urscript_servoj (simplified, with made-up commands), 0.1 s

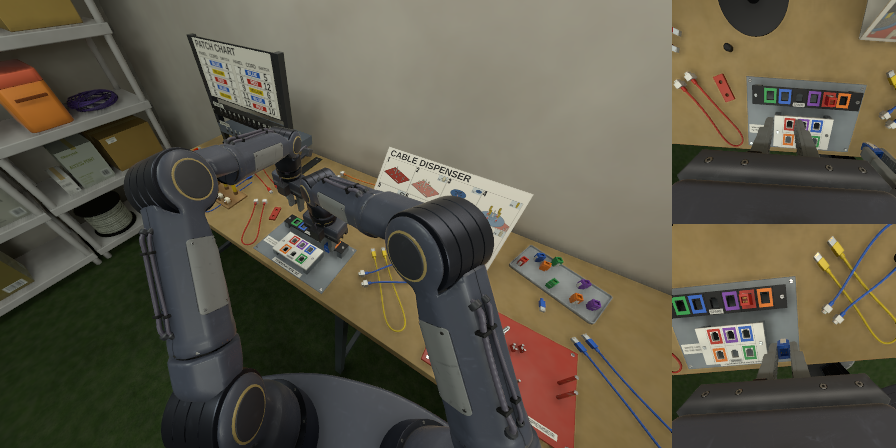R joints -49 59 -12 66 -10 67 69, 480 140 126, 8 -4 -100, -38 -92 1, 16. L joints 6 40 8 68 -27 70 -16, 593 271 155, 7 0 -100, -40 -92 -3, 29. Torso joints 538. Base. Camera 51 19 692, 66 15 -73, 22 -97 0
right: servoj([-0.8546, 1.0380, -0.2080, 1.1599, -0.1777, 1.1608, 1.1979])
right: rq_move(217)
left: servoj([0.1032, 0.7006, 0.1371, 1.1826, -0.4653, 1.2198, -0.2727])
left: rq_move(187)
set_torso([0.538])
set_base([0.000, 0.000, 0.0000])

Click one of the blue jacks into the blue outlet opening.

right: servoj([-0.8457, 1.2130, -0.1936, 0.8918, -0.1620, 1.2515, 1.2042])
right: rq_move(255)
left: servoj([0.1658, 0.6867, 0.1383, 1.0703, -0.4501, 1.2878, -0.3874])
set_base([0.000, 0.000, 0.0003])
